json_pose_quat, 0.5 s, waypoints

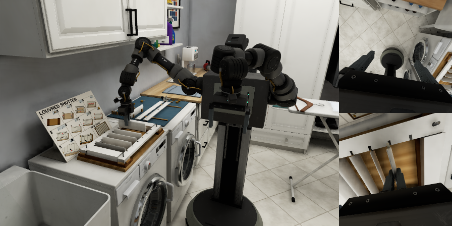R 285 -598 100, 0 0 -100, -100 -3 0, 8. L 605 59 336, 0 0 -100, 0 -100 0, 110. Base. Camera 1396 181 692, -85 -38 -37, -41 91 0
{"right": {"position": [0.285, -0.598, 0.100], "rotation": [0.002, -0.716, 0.698, -0.001], "gripper": 0.008}, "left": {"position": [0.605, 0.059, 0.336], "rotation": [0.000, -1.000, 0.000, 0.000], "gripper": 0.110}, "base": [0.000, 0.000, 0.000]}

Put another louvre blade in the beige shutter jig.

{"right": {"position": [0.284, -0.598, 0.090], "rotation": [0.002, -0.719, 0.695, -0.001], "gripper": 0.000}}
